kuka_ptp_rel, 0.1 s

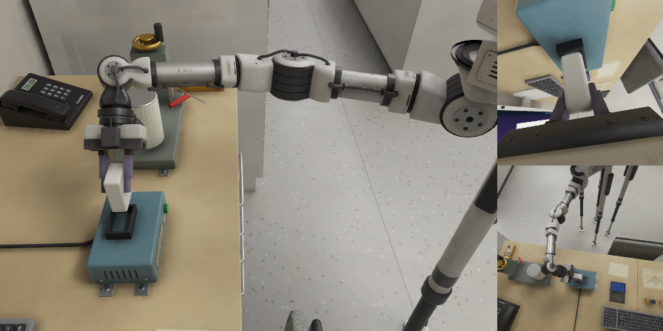R joints -24 91 -80 33 -54 86 103, 668 572 166, -50 50 -71, -71 -70 0, 32. Torso joints 598. Camera 79 820 765, 50 -54 -68, -73 -68 0

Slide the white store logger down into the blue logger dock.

PTP_REL {A1 0.42, A2 -0.09, A3 0.05, A4 0.81, A5 -0.03, A6 -0.38, A7 -0.13}
GRIP(0.0)
